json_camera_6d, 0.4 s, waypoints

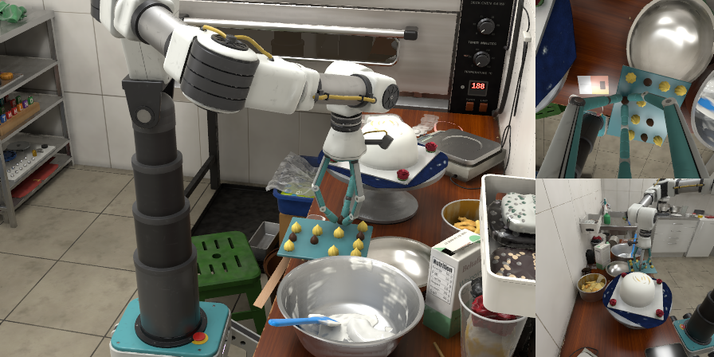R 153 80 1447, 1 89 46, -49 40 -77, 12, tips 0 -12 199, 11 7 199, -12 7 199. Base. Camera 1628, -1 -89 -46
{"arm": {"position": [0.153, 0.080, 1.447], "rotation": [0.870, 0.218, -0.443, -0.493, 0.400, -0.772], "gripper": 0.012, "thumb": [0.000, -0.012, 0.199], "index": [0.011, 0.007, 0.199], "middle": [-0.012, 0.007, 0.199]}, "base": [0.000, 0.000, 0.000]}

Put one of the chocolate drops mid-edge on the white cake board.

{"arm": {"position": [0.169, -0.041, 1.420], "rotation": [0.869, 0.220, -0.442, -0.494, 0.392, -0.776], "gripper": 0.000, "thumb": [0.000, -0.009, 0.198], "index": [0.006, 0.004, 0.198], "middle": [-0.008, 0.004, 0.198]}, "base": [0.000, 0.000, 0.000]}
